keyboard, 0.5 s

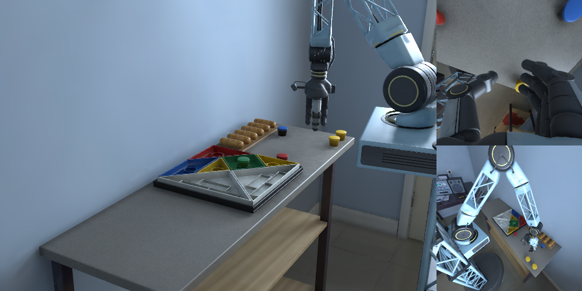R 382 698 2133, 0 100 -1, 18 1 98, 47, tips 0 -36 175, 30 33 178, 0 34 179, -30 33 178. Camera 805, 0 35 94, 100 0 0

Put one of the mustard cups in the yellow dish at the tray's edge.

> d95 f15 w79 q2
